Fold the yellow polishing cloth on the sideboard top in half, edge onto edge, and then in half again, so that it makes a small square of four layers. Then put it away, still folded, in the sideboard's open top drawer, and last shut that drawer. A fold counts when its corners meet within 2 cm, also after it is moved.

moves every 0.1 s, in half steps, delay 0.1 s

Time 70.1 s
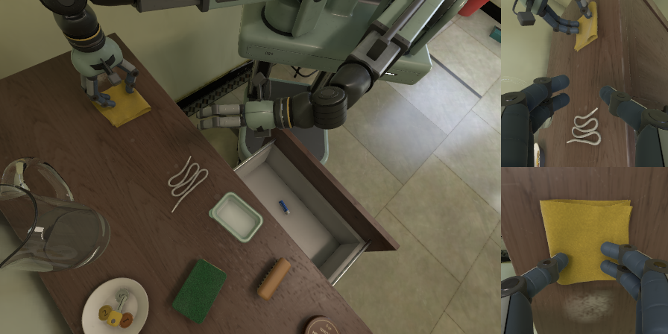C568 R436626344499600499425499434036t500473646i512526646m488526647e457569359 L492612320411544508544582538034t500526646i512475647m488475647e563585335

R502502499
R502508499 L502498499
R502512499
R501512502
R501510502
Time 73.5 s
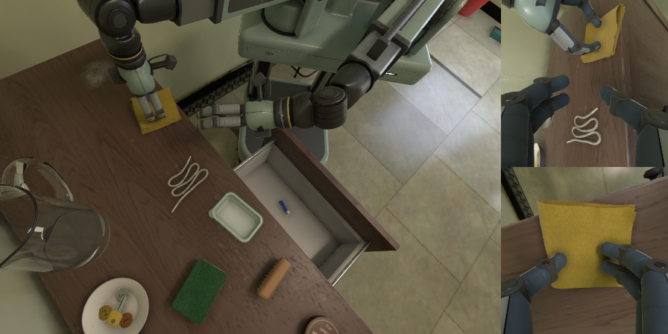C568 R456628339501600499550499413038t500471646i512526646m488526646e473571356 L492612320411544508544582538034t500526646i512475647m488475647e563585335

R524502492500456500500
R522502493500458500500t500502499
R522502493500458500500
R522500493499458498500
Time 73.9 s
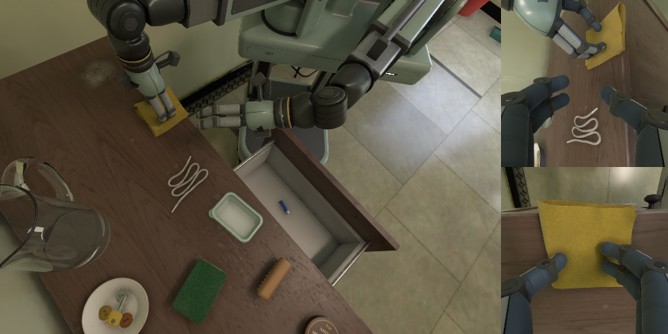C568 R459628338501600500570499429037t500472645i512526646m488526646e476571355 L492612320411544508544582538034t500526646i512475647m488475647e563585335

R524500492499456498500t500501500
R524500492499456498500
R525502494500458500500
R522502493500460500500
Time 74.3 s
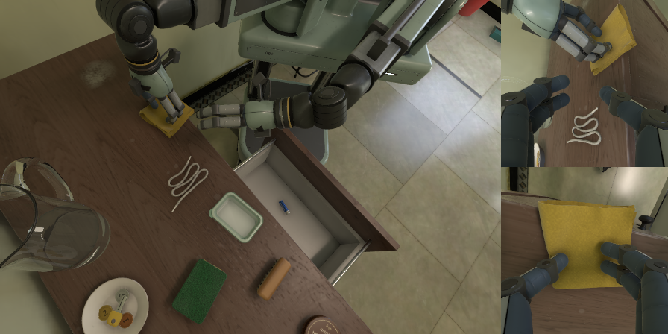C568 R463629337502600500586498448036t500473645i512526646m488526646e479571354 L492612320411544508544582538034t500526646i512475647m488475647e563585335

R518502495500466500500
R514500496499474498500t500501501
R510500496499484498500
hold
